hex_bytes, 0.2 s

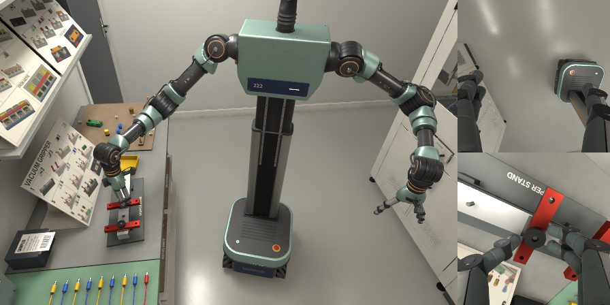R -420 947 780, 0 100 -4, 65 -3 -76, 35, tips 0 -26 145, 12 26 147, -12 25 146. L 636 908 681, 0 100 0, -98 0 19, 126, tips 0 75 145, 12 -74 147, -12 -74 147. Base. Camera 1046, 1 66 75, 100 -1 0

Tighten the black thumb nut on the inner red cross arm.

7F67FE7FF7C381E2B3B88800800800800800800800800800800800800800800800000800800800800800800800800800800800800
